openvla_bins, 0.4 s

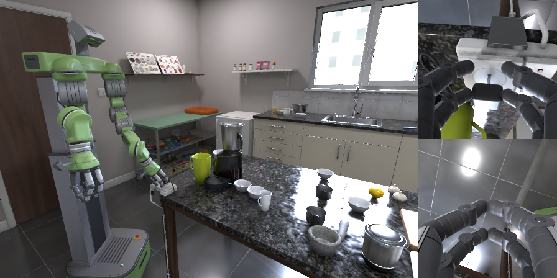R -398 190 722, 12 99 11, -94 8 34, 0, tips 18 -6 146, 18 7 146, -18 7 146, -18 -6 145. L -269 244 1211, 35 78 51, -77 -6 63, 29, tips 18 22 146, 18 -22 147, -18 -25 147, -18 25 147. Base. Camera 628, -1 -96 -27

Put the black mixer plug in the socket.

128 128 128 128 128 128 0 128 128 128 128 128 128 128 128 128 128 128 128 128 130 128 128 128 128 59 128 128 128 128 128 128 128 129 126 128 126 127 128 128 128
